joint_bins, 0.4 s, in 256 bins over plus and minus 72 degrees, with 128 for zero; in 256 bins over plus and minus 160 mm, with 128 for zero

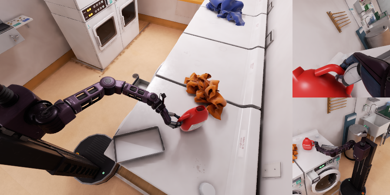R joints 79 7 101 73 7 28 -3, 397 -669 135, 30 -92 -24, -95 -31 1, 6, tips 13 30 104, 17 47 105, 4 49 105, -11 53 102, -24 50 91. Torso joints 764. Camera 65 -646 805, 48 27 -84, 47 -88 -2

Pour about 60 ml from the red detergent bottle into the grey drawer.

128 135 126 97 128 161 130 0 128 128 128 128 128 128 128 128 128 128 128 128 129 129 128 128
